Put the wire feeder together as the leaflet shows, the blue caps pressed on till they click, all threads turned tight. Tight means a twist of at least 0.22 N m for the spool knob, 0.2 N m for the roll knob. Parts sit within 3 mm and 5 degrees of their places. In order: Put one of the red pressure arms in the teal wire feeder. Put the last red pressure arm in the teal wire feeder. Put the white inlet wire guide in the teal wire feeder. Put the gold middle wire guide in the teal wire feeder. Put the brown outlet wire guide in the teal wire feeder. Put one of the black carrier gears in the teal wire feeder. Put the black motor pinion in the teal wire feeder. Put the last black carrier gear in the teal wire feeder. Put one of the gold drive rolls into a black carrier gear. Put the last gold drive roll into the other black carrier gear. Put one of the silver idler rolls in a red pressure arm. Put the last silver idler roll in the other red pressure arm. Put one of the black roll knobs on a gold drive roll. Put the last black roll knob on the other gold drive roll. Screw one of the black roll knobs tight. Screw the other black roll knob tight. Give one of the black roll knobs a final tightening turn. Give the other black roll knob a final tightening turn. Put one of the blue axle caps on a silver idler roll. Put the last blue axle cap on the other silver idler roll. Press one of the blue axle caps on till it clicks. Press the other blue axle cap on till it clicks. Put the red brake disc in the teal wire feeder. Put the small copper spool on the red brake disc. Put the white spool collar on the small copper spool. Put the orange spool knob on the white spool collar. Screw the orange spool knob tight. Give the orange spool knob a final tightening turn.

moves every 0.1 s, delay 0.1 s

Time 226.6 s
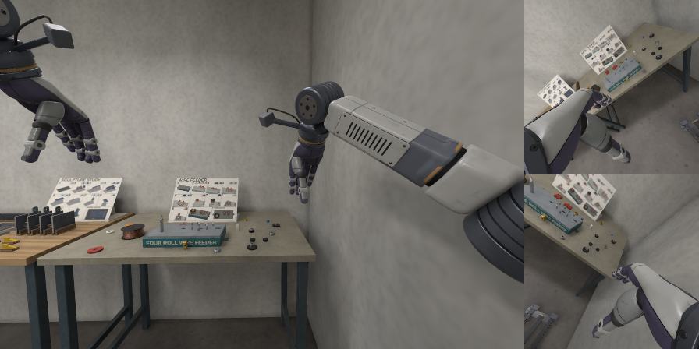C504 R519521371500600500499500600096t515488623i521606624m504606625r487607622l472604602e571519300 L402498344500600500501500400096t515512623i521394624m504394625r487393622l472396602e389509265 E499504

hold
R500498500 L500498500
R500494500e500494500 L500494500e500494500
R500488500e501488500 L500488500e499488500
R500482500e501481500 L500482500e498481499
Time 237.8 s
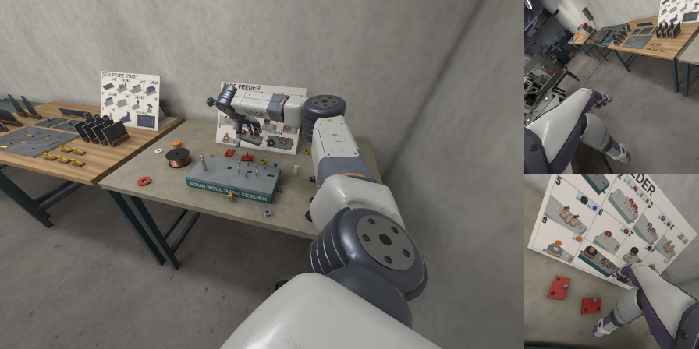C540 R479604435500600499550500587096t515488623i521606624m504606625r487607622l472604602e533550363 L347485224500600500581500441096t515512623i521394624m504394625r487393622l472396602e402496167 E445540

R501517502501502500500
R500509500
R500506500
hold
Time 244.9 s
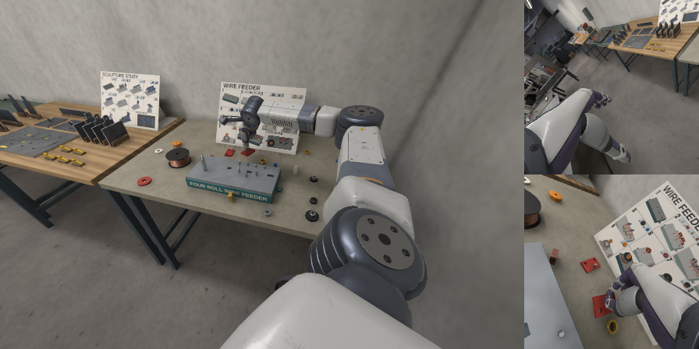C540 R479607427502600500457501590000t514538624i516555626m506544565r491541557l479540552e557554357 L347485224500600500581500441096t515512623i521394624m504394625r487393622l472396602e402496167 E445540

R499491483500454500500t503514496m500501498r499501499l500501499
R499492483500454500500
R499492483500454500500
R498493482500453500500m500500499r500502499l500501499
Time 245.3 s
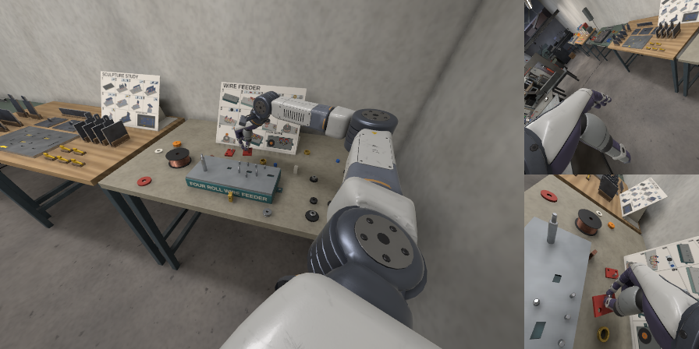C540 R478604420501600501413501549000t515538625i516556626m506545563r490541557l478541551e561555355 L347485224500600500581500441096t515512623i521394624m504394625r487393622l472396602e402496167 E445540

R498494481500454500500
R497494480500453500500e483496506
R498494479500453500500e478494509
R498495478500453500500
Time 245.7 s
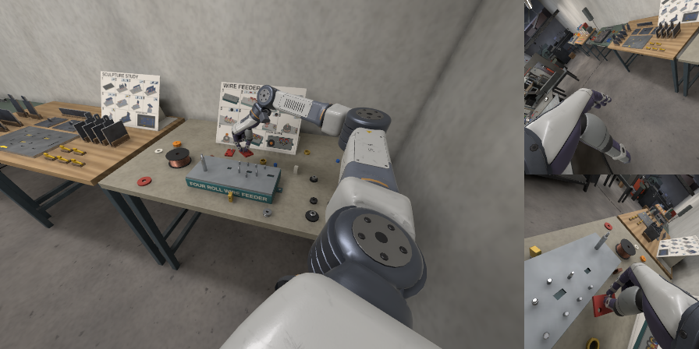C540 R477602412500600502401501489000t515538625i516556626m506545563r490543556l478542551e555555358 L347485224500600500581500441096t515512623i521394624m504394625r487393622l472396602e402496166 E445540

R498497477500456500500
R498499477500459500500
R498500480500468499500
R499502483500478499500
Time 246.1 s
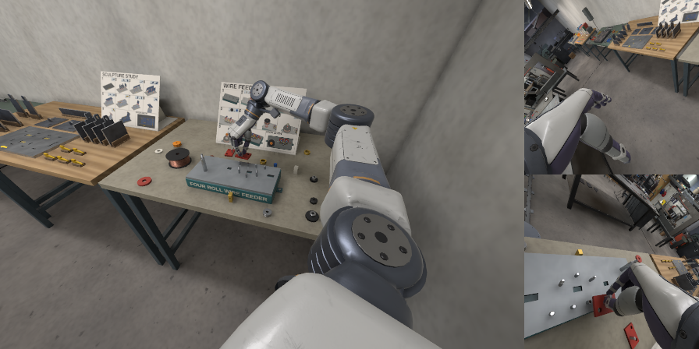C540 R476601404499600503421501439000t515538625i516556626m506545563r490543556l478542551e547554360 L347485224500600500581500441096t515512623i521394624m504394625r487393622l472396602e402496166 E445540

R499504487500488499500
R500506491499495500500
R500505495
hold
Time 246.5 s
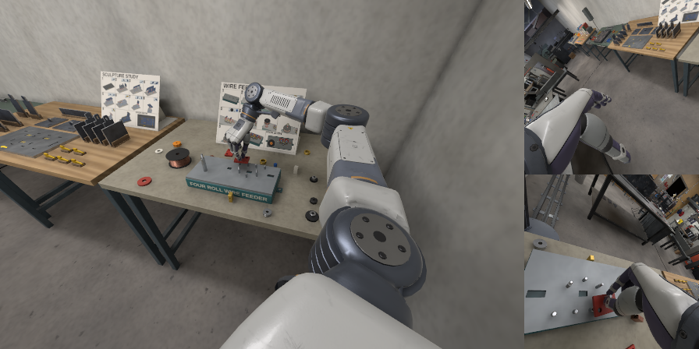C540 R476603400499600502428500431000t515538625i516556626m506545563r490543556l478542551e547555360 L347485224500600500581500441096t515512623i521394624m504394625r487393622l472396602e402496167 E445540

R500501500
hold
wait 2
R500501500501503500500
R501504499503507500500
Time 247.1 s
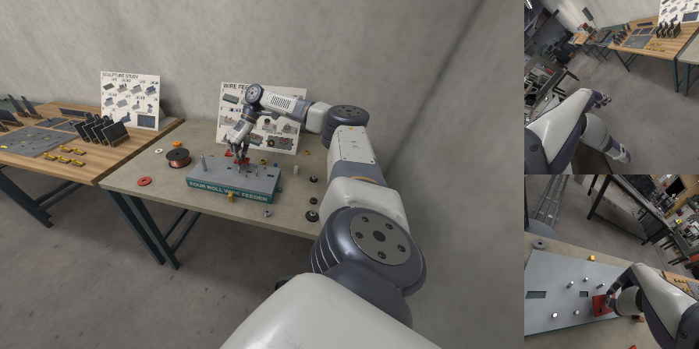C540 R476603400499600502427500431000t515538625i516556626m506545563r490543556l478542551e547555360 L347485224500600500581500441096t515512623i521394624m504394625r487393622l472396602e402496167 E445540

R502505499505511501500
R502506499504509501500
R501505500
R500506500
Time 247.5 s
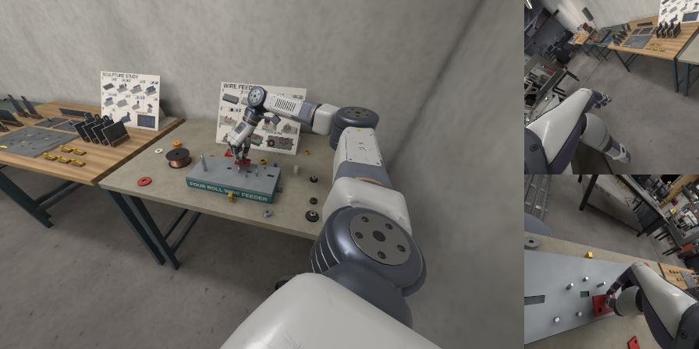C540 R476605400499600507420503440000t515538625i516556626m506545563r490543556l478542551e552555359 L347485224500600500581500441096t515512623i521394624m504394625r487393622l472396602e402496167 E446540

R499507500
R500507500
R500508501
R500508502
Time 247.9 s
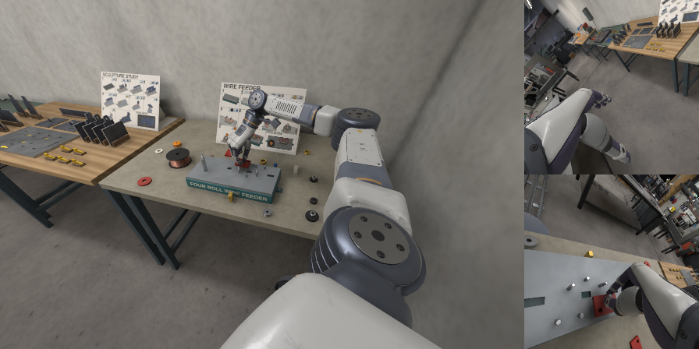C540 R477607400499600507420503440000t515539625i516556626m506545563r490543556l478542551e553556359 L347485224500600500581500441096t515512623i521394624m504394625r487393622l472396602e402496167 E446540

R500501501
R500498502
hold
hold
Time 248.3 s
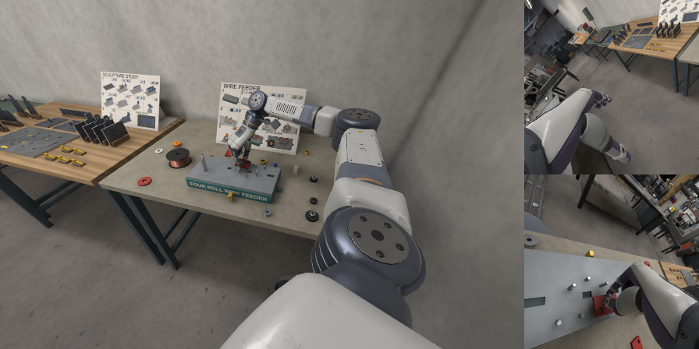C540 R477607399499600507420503440000t516539625i516556626m506545563r490543556l478542551e553556359 L347485224500600500581500441096t515512623i521394624m504394625r487393622l472396602e402496167 E446540

hold
hold
R500496502
R500491502500500501500
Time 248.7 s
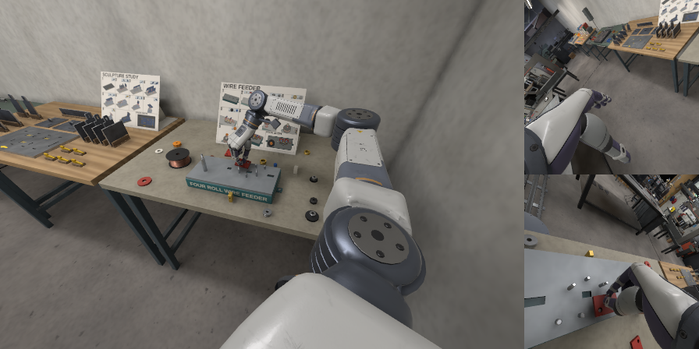C540 R477607400499600507420503440000t516539625i516556626m506545563r490543556l478542551e553556359 L347485224500600500581500441096t515512623i521394624m504394625r487393622l472396602e402496167 E445540

R500490502
R500492501
hold
Rt501513495
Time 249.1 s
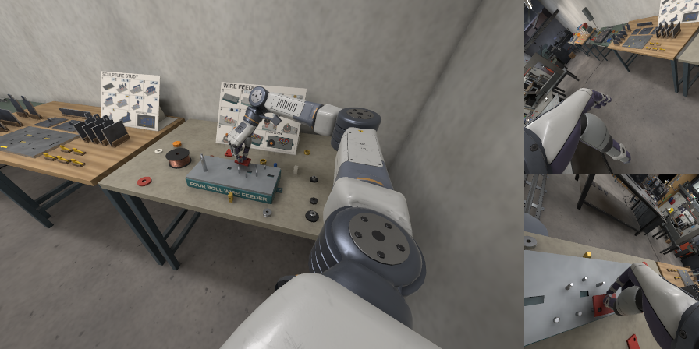C540 R477604400498600507420502440000t516538625i516556626m506545563r490543556l478542551e553556359 L347485224500600500581500441096t515512623i521394624m504394625r487393622l472396602e402496167 E445540

hold
hold
hold
R500500500498500499500
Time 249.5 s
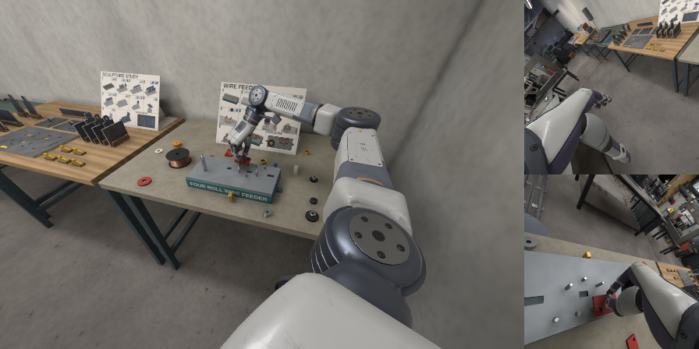C540 R476604400498600507420502440000t515538625i516556626m506545563r490543556l478542551e553555359 L347485224500600500581500441096t515512623i521394624m504394625r487393622l472396602e402496166 E445540

R499500500494498498500
R499500501491497496500
R498500501490496496500
R499501501492497496500
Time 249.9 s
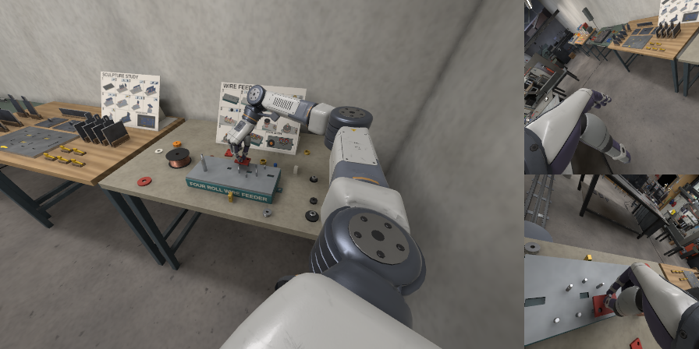C540 R476604400501600499421500438000t515538625i516556626m506545563r490543556l478542551e549555360 L347485224500600500581500441096t515512623i521394624m504394625r487393622l472396602e402496167 E445540

R500503500
R500505500
R500506500
R500506500
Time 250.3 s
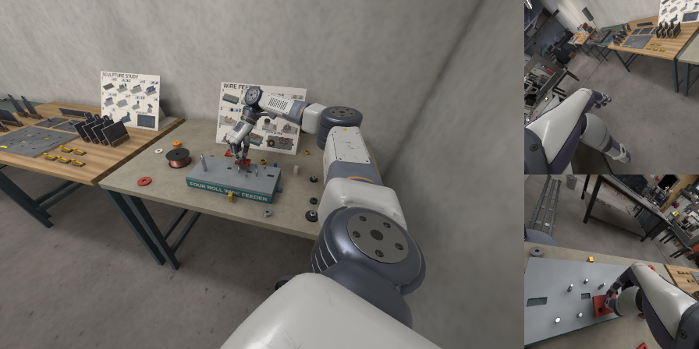C540 R476605400504600493423498436000t515538625i516556626m506545563r490543556l478542551e544556361 L347485224500600500581500441096t515512623i521394624m504394625r487393622l472396602e402496167 E446540

R500506500
R500506500
R500506500
R500506500t500513495i503485494
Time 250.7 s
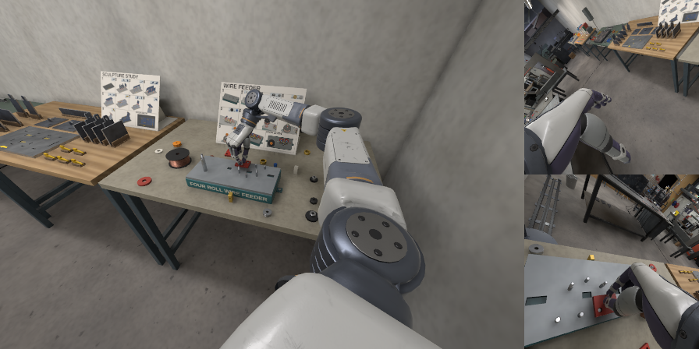C540 R476608400504600493423499437000t515538625i516556626m506545563r490543556l478542551e544557361 L347485224500600500581500441096t515512623i521394624m504394625r487393622l472396602e402496167 E446540

R500506500
R500505500
hold
hold
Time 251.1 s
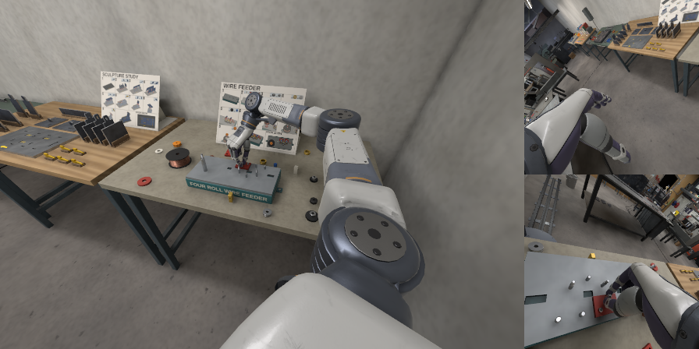C540 R476610400504600493423498437000t515538624i517555626m506545563r490543556l478542551e544557361 L347485224500600500581500441096t515512623i521394624m504394625r487393622l472396602e402496167 E445540

hold
Rt500510497i501490497
Rt500503499i500496499
Rt500499500i500501500
Rt500497500i500503500
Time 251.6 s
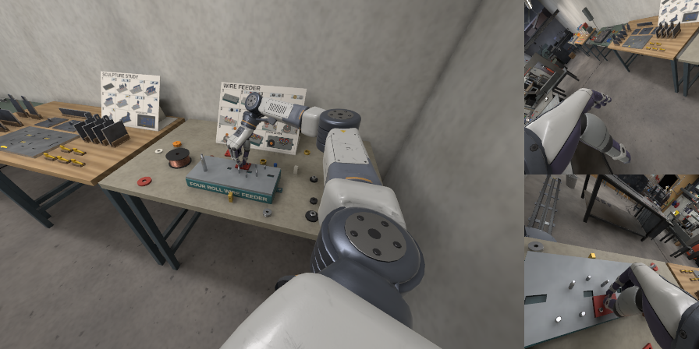C540 R476610400504600493423498437000t515536625i517556626m506545562r490543556l478542551e544557361 L347485224500600500581500441096t515512623i521394624m504394625r487393622l472396602e402496167 E445540

R500501500t500496500i500505500
hold
Rm500499503r500498502l500499502
Ri499501500m500499504r500499504l500499503
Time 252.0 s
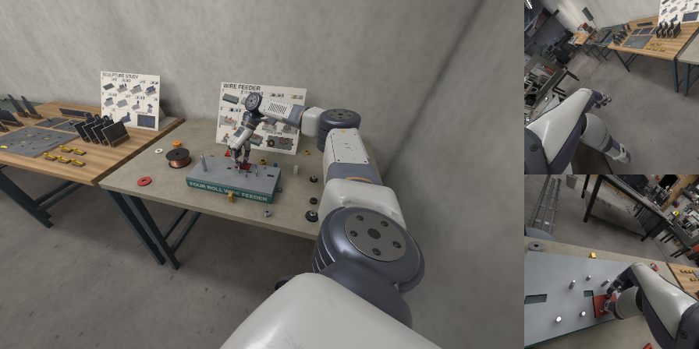C540 R476610400504600493423499437005t515533625i517561626m506545563r490543556l478541551e544557361 L347485224500600500581500441096t515512623i521394624m504394625r487393622l472396602e402496167 E445540

R500498500500501500500m500499508r500497504l501498506
R499491503500503500500r500499506l500500504
R498484508500506501500r500500504l500500502
R493484520501515501500m500500502r500500504l500500502
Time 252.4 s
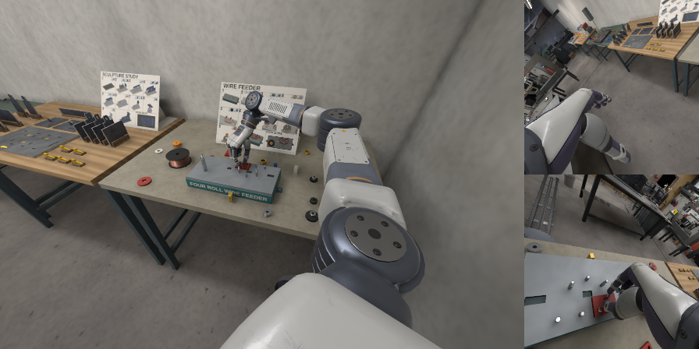C540 R476607401503600493420498440005t515532625i516561626m506544571r490541563l478540556e544557361 L347485224500600500581500441096t515512623i521394624m504394625r487393622l472396602e402496167 E445540

R489488532501526500500m500500502
R485493540502535500500m500500502r500500502e494494500
R484497543502541500500m500500502l501500501
R485500543503543500500r500500501l501500501
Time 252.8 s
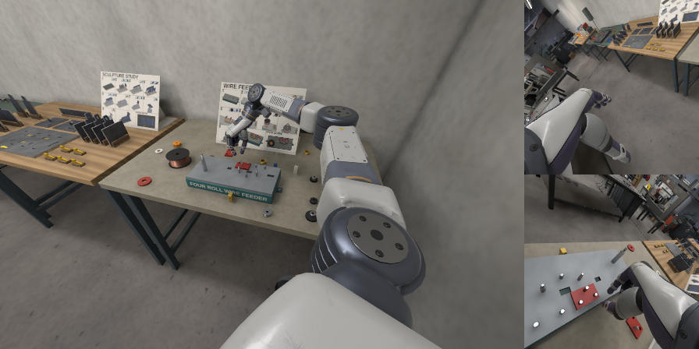C540 R471604415500600494403499478005t515532625i516561626m507544573r490541565l478540558e541555362 L347485224500600500581500441096t515512623i521394624m504394625r487393622l472396602e402496166 E445540

R485502542503543500500
R485504543503544500500l500499501
R484506543503543499500
R484509542503539499500e477495503
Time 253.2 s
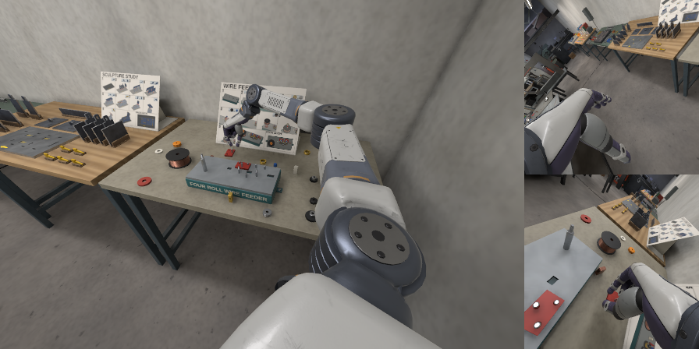C540 R465605432499600497406500535005t515532625i516561626m507544574r490540566l479539559e538555363 L347485224500600500581500441096t515512623i521394624m504394625r487393622l472396602e402496167 E445540

R485511539502533499500e469495503
R488512530502523499500
R492513521502513499500
R496512511
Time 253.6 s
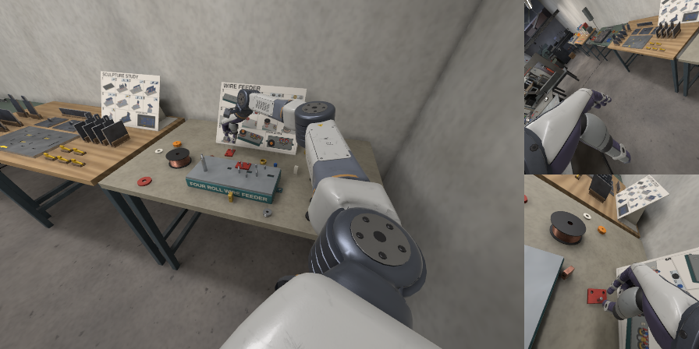C540 R461609444500600499423500564005t515532625i516561626m507544574r490540566l478539559e527554364 L347485224500600500581500441096t515512623i521394624m504394625r487393622l472396602e403496167 E446540

R499509506501502500500
hold
hold
R499500500
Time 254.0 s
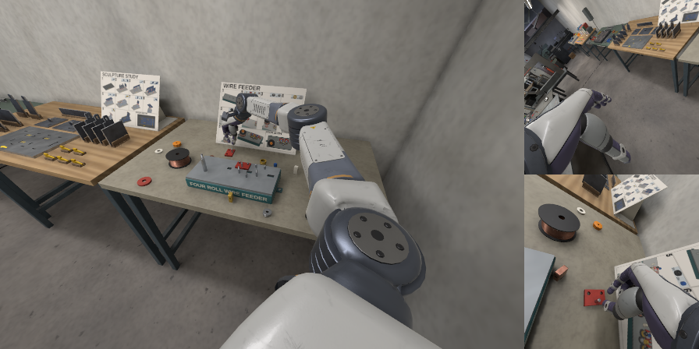C540 R460611446499600500424499565005t515532625i516561626m507544574r490540566l478539559e525555364 L347485224500600500581500441096t515512623i521394624m504394625r487393622l472396602e402496166 E445540

hold
hold
hold
R500509498t500498500i499502500
R500517497499500499500
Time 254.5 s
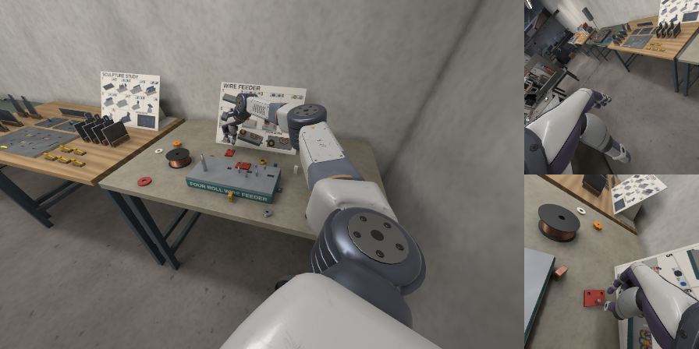C540 R460612446499600500424499565005t515532625i516561626m507544574r490540566l478539559e525556364 L347485224500600500581500441096t515512623i521394624m504394625r487393622l472396602e402496167 E445540

R501523497
R500522499
R500518500
R500512500
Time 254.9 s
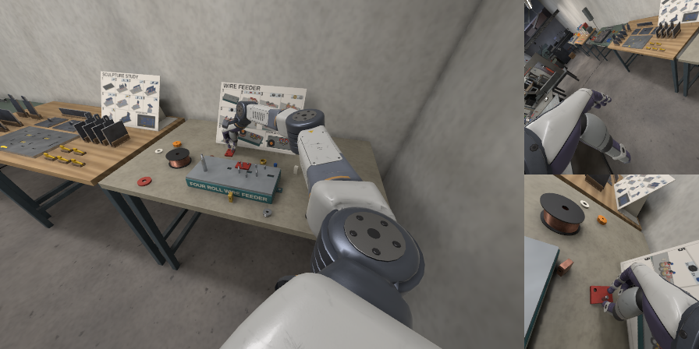C540 R460621445500600499424501565008t515531625i515563626m507544574r490540566l478539559e524559364 L347485224500600500581500441096t515512623i521394624m504394625r487393622l472396602e402496166 E445540

R500505500
hold
R500500500
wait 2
Rt500506500i501493500
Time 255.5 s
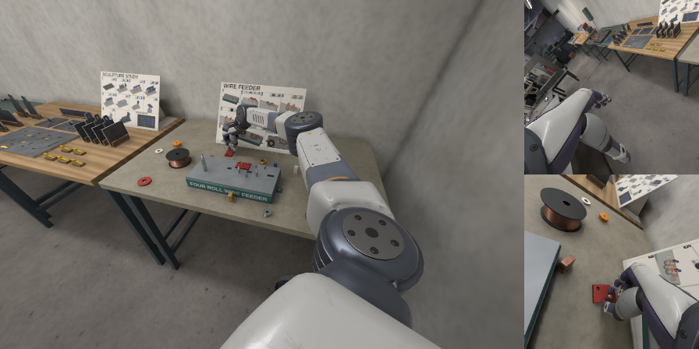C540 R460622445500600499424501565008t515531625i515563626m507544574r490540566l478539559e524560364 L347485224500600500581500441096t515512623i521394624m504394625r487393622l472396602e402496167 E445540

hold
Rt500506500i501492500
Rt500506500i501493499
Rt500502499i501496498
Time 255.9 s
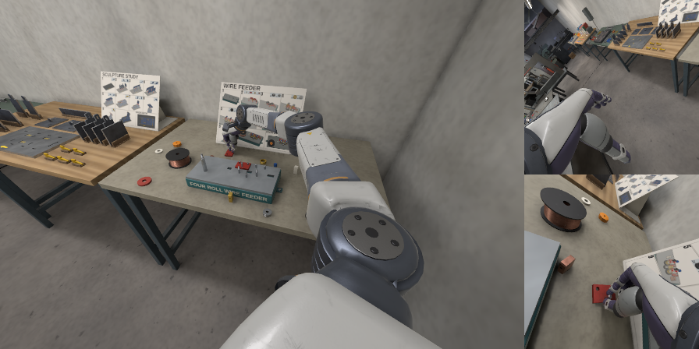C540 R460622445500600499424501565000t515536625i516556627m507544574r490540566l478539559e524560364 L347485224500600500581500441096t515512623i521394624m504394625r487393622l472396602e402496167 E445540

Rt500507498i501492497m500500499r500500499
Rt501512495i502488495m500500497r500500497l501501498
Rt502514495i503486495
R501492498500503500500i502486495m500500497r500500497l501501497
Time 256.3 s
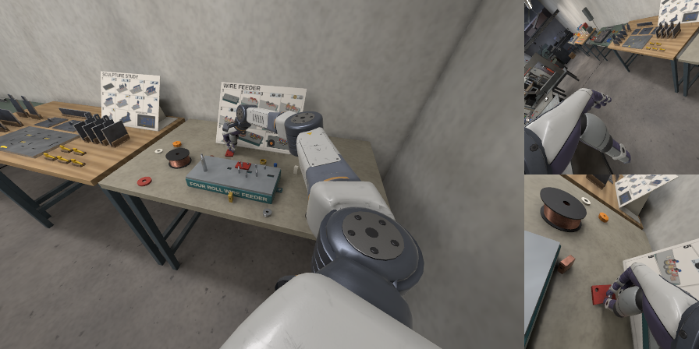C540 R460622445500600499424501565000t515537624i517555626m507544571r490540564l479540558e524560364 L347485224500600500581500441096t515512623i521394624m504394625r487393622l472396602e402496166 E445540

R503480496500508500500i502486495m500500497r500500497
R507471489500515500500m500500497r500500497l500500498
R514471481501522501500m500500497r500500497l500500498
R518475474501526501500
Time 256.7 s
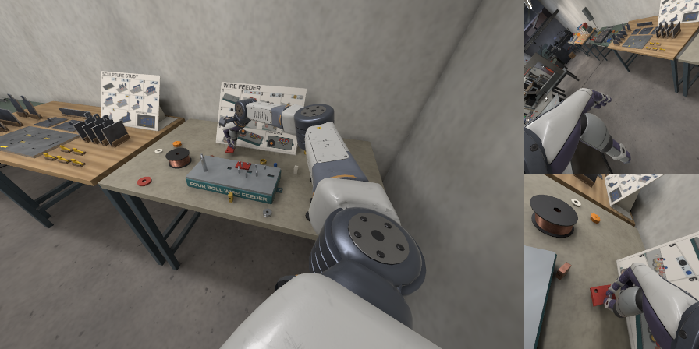C540 R463613441500600500437500577000t515537624i517555626m507544568r490540560l479540555e534553363 L347485224500600500581500441096t515512623i521394624m504394625r487393622l472396602e402496166 E445540

R520478470500531501500m500500497r500501497l500501498
R521481467500535501500
R523483464501539501500m500500497r500501498l500501498
R526485461502543501500
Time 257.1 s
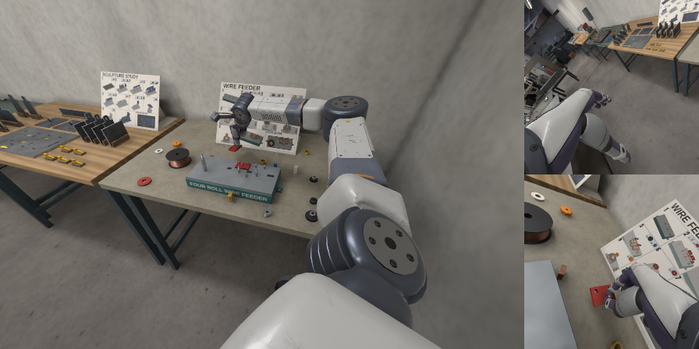C540 R471606429499600501476498597000t515537624i517555626m507544565r490541558l479541553e548550360 L347485224500600500581500441096t515512623i521394624m504394625r487393622l472396602e402496166 E445540

R528486458502546501500t503513496m500501498r499501498l500501498e512497496
R530489455502548500500e505496498
R530492454501547499500e499496500
R532496452501545499500e499497500
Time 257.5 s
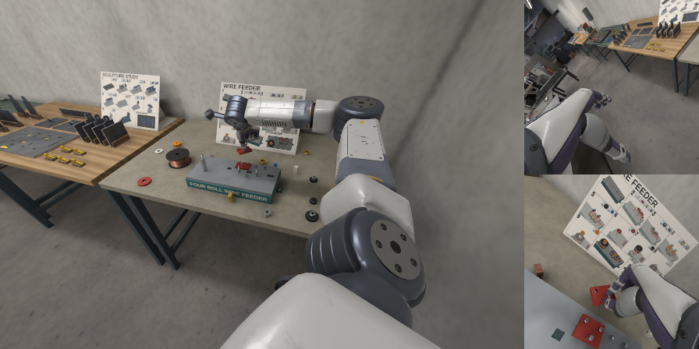C540 R482601412499600506537495593000t515537624i517555626m507545563r490542556l478542551e552549358 L347485224500600500581500441096t515512623i521394624m504394625r487393622l472396602e402496167 E445540

R530499454500540499500
R525503462500529498500
R518506473499517498500
R511508485499508499500
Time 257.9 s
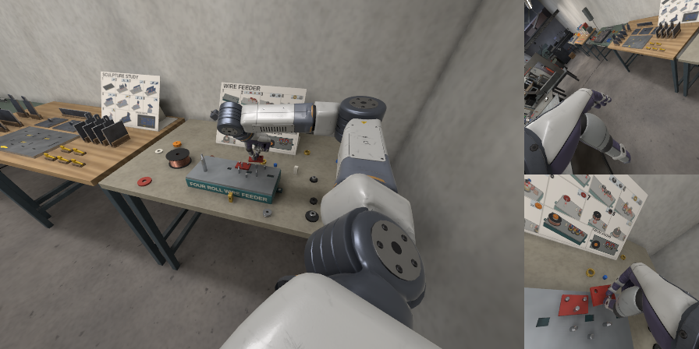C540 R492602397503600508571493571000t515537624i517555626m507545563r490542556l478542551e554549358 L347485224500600500581500441096t515512623i521394624m504394625r487393622l472396602e402496166 E445540

R505508492
R502506497
R500503499499500499500
hold
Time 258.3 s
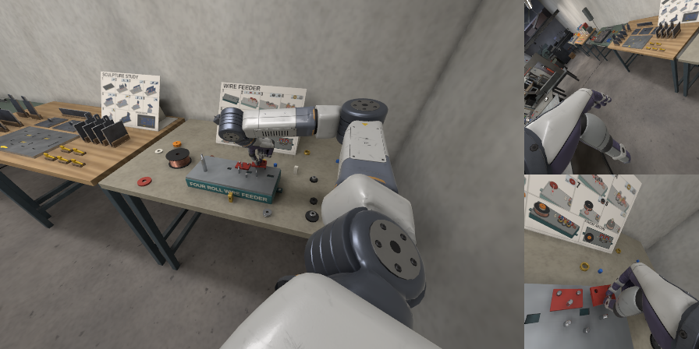C540 R494604395503600507573493568000t515537624i517555626m507545563r490542556l478542551e554550358 L347485224500600500581500441096t515512623i521394624m504394625r487393622l472396602e402496166 E445540

hold
hold
R500499499500502500500
R500499499500506500500t504514495r500501500
R500499499501510499500
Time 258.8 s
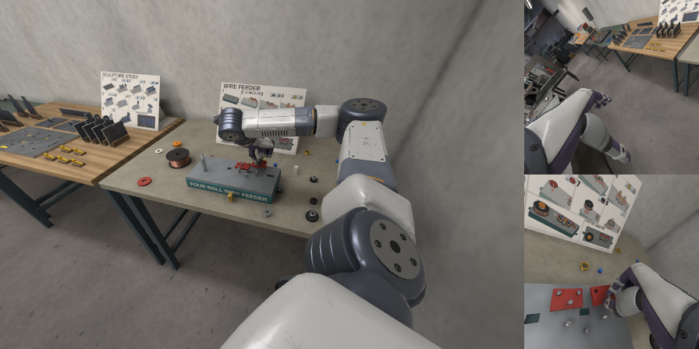C540 R493604395504600506574493567000t515537624i517555626m507545563r490542556l478542551e553550358 L347485224500600500581500441096t515512623i521394624m504394625r487393622l472396602e402496166 E445540

R499500499501512499500
R499501499501510499500
R500504499
R501505500
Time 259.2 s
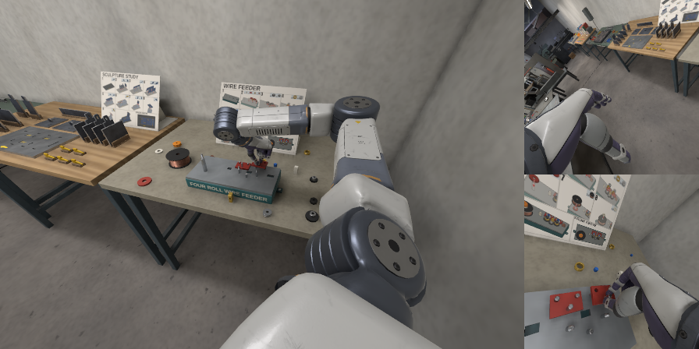C540 R493604394506600507582491557000t516537624i517555626m507545563r490543556l478542551e550549359 L347485224500600500581500441096t515512623i521394624m504394625r487393622l472396602e402496166 E445540

R501506500
R500506500
R500507500
R500507500
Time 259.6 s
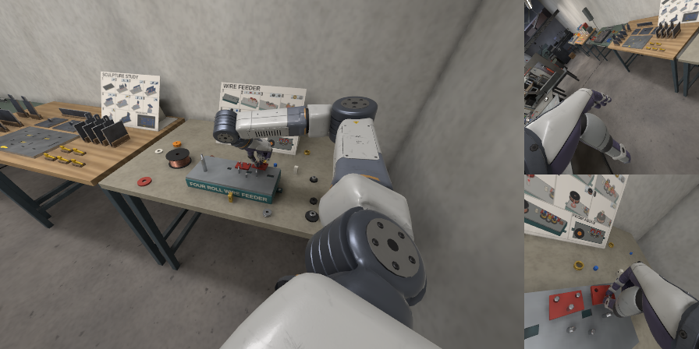C540 R493606394506600507582491556000t516537624i517555626m507545563r490543556l478542551e549550359 L347485224500600500581500441096t515512623i521394624m504394625r487393622l472396602e402496166 E445540

R500507500
R500507501
R499508502
R499507502
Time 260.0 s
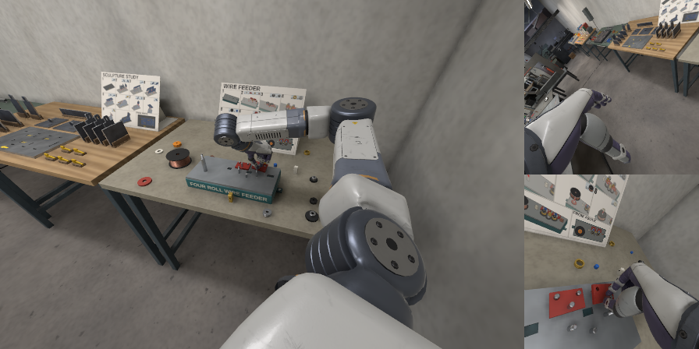C540 R493608394506600507582491556000t515537624i517554626m507545563r490543556l478542551e549550360 L347485224500600500581500441096t515512623i521394624m504394625r487393622l472396602e402496167 E445540

R500500501
hold
hold
hold
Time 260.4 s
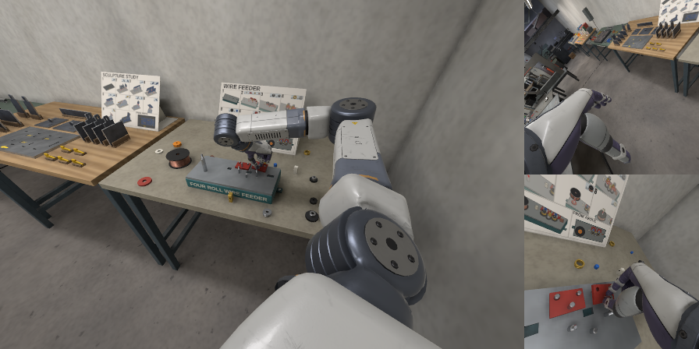C540 R493608394506600507582491556000t517537624i517554626m507545563r490543556l478542551e549550359 L347485224500600500581500441096t515512623i521394624m504394625r487393622l472396602e402496166 E445540

hold
hold
R500495501t500507498i500492497
R500491501t500505499i500494498m500500501r500500501l500499501
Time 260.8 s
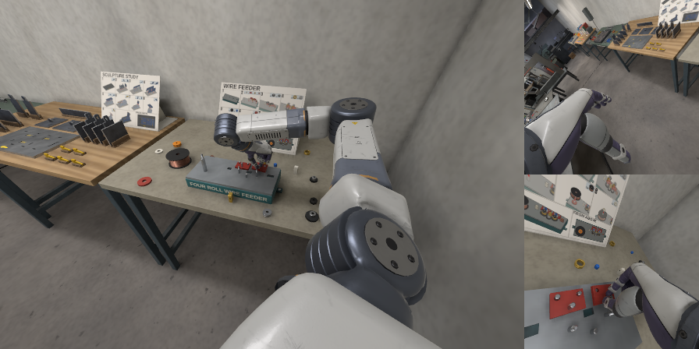C540 R493608394506600507582491556000t517538624i517554626m507545563r490543556l478542551e549550359 L347485224500600500581500441096t515512623i521394624m504394625r487393622l472396602e402496166 E445540

R499489500m500500502r500500502l501499502
R500491499t500506498
R500494500501501501500t498505498i501494498
R500496501t498506498i501493498
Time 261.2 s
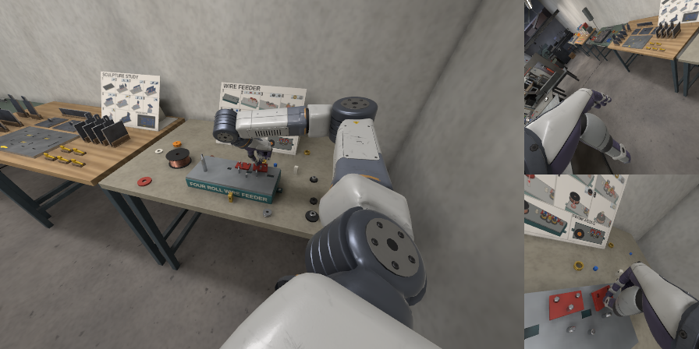C540 R493605394506600507582491556000t517540624i517551625m507545564r490543558l479541552e550550359 L347485224500600500581500441096t515512623i521394624m504394625r487393622l472396602e402496166 E445540

R500498501500500500500t499507498i501492497m500500499r500500499l500501499
Rt500509497i502491496r500500498
Rt500510497i502489496
Rt500508497i501492497m500501498r500501498l500500498
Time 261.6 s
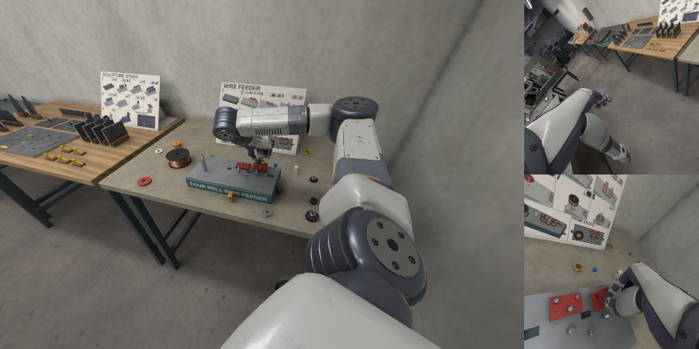C540 R493604395505600507582492556000t516540624i517550625m507545564r490543556l478542552e550550359 L347485224500600500581500441096t515512623i521394624m504394625r487393622l472396602e402496166 E445540

Rt499501499i500498499m500500499r500501499l500500499
Rm500499502r500500502l501499501
Rm500499504r500499503l501499503
Rr500499503l501499503
Rm500500502r500499502
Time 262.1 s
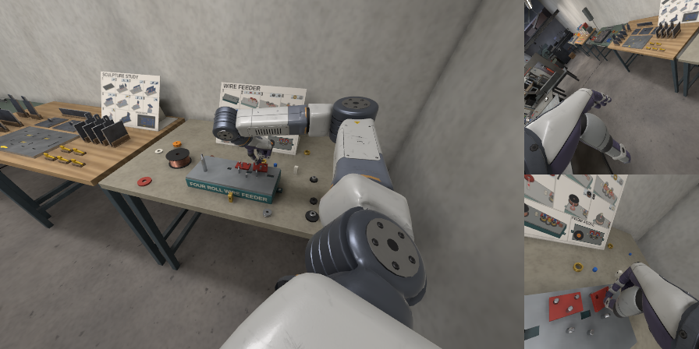C540 R493604395505600507582492556000t516539623i517551625m507544566r490542558l479541553e550550359 L347485224500600500581500441096t515512623i521394624m504394625r487393622l472396602e402496166 E445540

Rt500502500i501499500m500500502l501500502
Rt500497500i500505501m500499504r500500502l500500502
Rt499492501i498510501m500500506r500501504l500500503
Rt499491500i498511500m500500506l500500503
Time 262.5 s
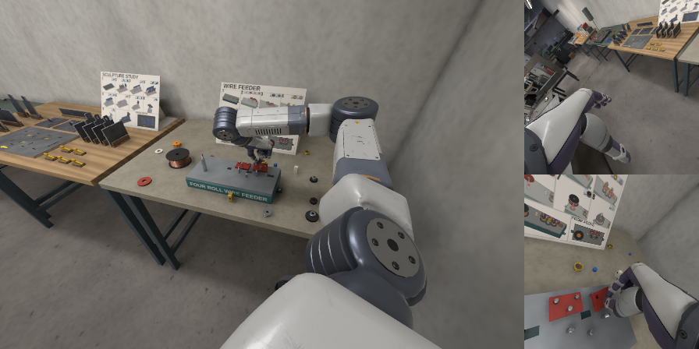C540 R493604395505600507582492556000t515536624i517556626m507544570r490542561l479540556e550550359 L347485224500600500581500441096t515512623i521394624m504394625r487393622l472396602e402496166 E445540

Rt500494501r500500502
Rt500498500r500499502l500500502
Rl500499501
hold
R500497500501497500500r500499501l500499501
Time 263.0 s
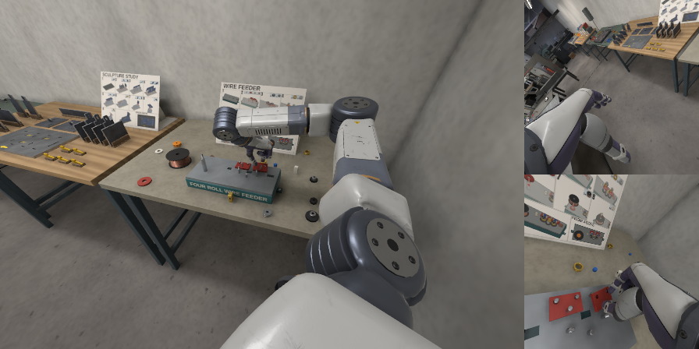C540 R493604395505600507582492556008t515531624i515563625m507544574r490541565l478540559e550550359 L347485224500600500581500441096t515512623i521394624m504394625r487393622l472396602e402496166 E445540

R500493499501492499500
R500490499503483498500r500499501
R500490498504472497500
R501492498506463497500
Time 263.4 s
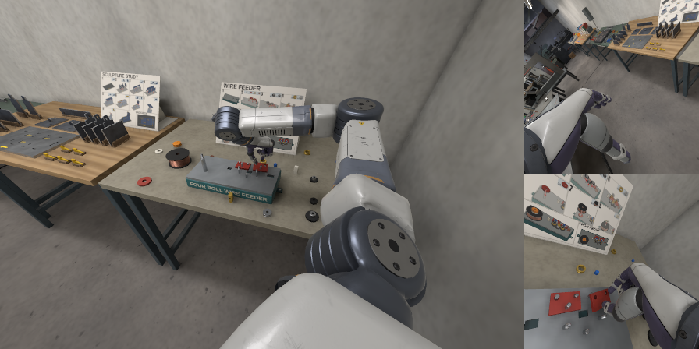C540 R493601395506599512568488572008t515531624i515563625m507544574r490540566l478539559e555551358 L347485224500600500581500441096t515512623i521394624m504394625r487393622l472396602e402496166 E445540

R502494497507458497500
R503495497508456498500
R504495496508456499500
R505496496508459500500e553531460
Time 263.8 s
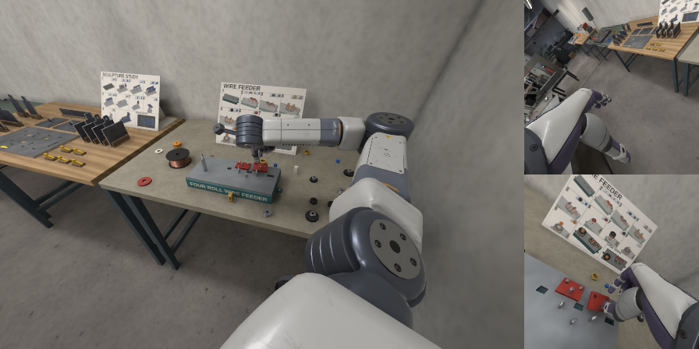C540 R494598394499597523518478596008t515531624i515563625m507544574r490540566l478539559e573559348 L347485224500600500581500441096t515512623i521394624m504394625r487393622l472396602e402496166 E445540

R505498496507463501500e546530459
R504500496506470502500e535526463
R503502498504479502500
R502504499502487502500
